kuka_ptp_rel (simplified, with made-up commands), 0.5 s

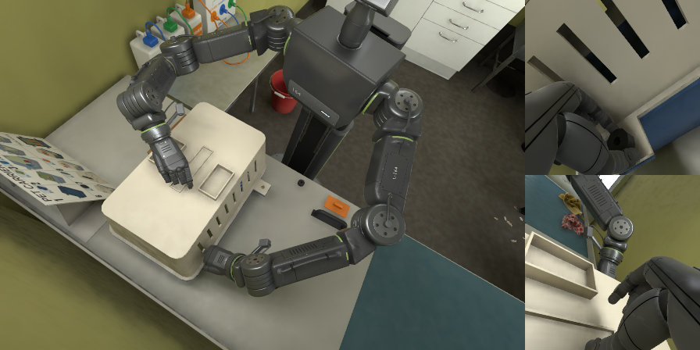R joints 70 37 -54 87 102 -66 -36, 567 -67 306, 7 29 -95, 21 93 30, 29, tips 13 9 105, 13 65 106, 5 36 63, -8 34 56, -18 33 50. L joints 76 31 -84 63 112 -53 -51, 628 110 150, 2 -9 -100, -33 94 -9, 13, tips 19 -21 104, 12 -56 105, 5 -38 53, -8 -36 47, -18 -35 43. Torso joints 761. Base. Camera 690 209 903, -40 -22 -89, -67 73 12

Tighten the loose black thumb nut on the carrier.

R: PTP_REL {A1 -2.10, A2 18.40, A3 4.00, A4 15.48, A5 -4.63, A6 2.93, A7 17.24}
R: GRIP(24.8)
R: SET_thumb({thumb_x 1.4, thumb_y 9.3, thumb_z 0.1})
L: PTP_REL {A1 4.30, A2 3.92, A3 0.97, A4 7.08, A5 -1.37, A6 -3.06, A7 5.85}
L: GRIP(19.3)
L: SET_thumb({thumb_x -3.5, thumb_y 5.6, thumb_z 0.5})
L: SET_index({index_x -0.1, index_y -4.1, index_z 0.1})
L: SET_middle({middle_x 0.0, middle_y 2.1, middle_z 6.1})
L: SET_ring({ring_x 0.1, ring_y 1.4, ring_z 5.2})
L: SET_little({little_x -0.3, little_y 1.0, little_z 3.2})
